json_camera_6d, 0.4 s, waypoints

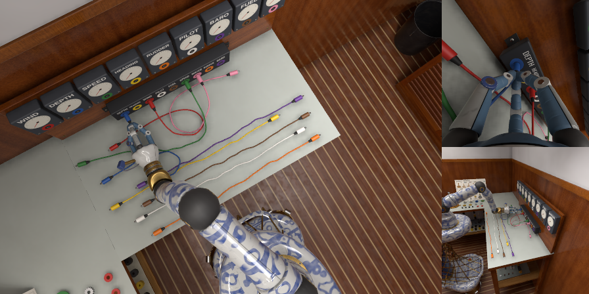R -301 -65 1138, -49 -83 25, 72 -55 -42, 0, tips 0 -6 148, 3 4 147, -7 6 148. Base. Camera 2018, 0 -18 -98
{"arm": {"position": [-0.301, -0.065, 1.138], "rotation": [-0.489, 0.028, -0.872, 0.721, -0.550, -0.422], "gripper": 0.000, "thumb": [0.000, -0.006, 0.148], "index": [0.003, 0.004, 0.147], "middle": [-0.007, 0.006, 0.148]}, "base": [0.000, 0.000, 0.000]}

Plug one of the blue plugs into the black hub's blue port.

{"arm": {"position": [-0.305, -0.075, 1.140], "rotation": [-0.486, 0.036, -0.873, 0.723, -0.545, -0.425], "gripper": 0.000, "thumb": [0.000, 0.003, 0.144], "index": [-0.004, -0.002, 0.142], "middle": [0.003, -0.002, 0.142]}, "base": [0.000, 0.000, 0.000]}
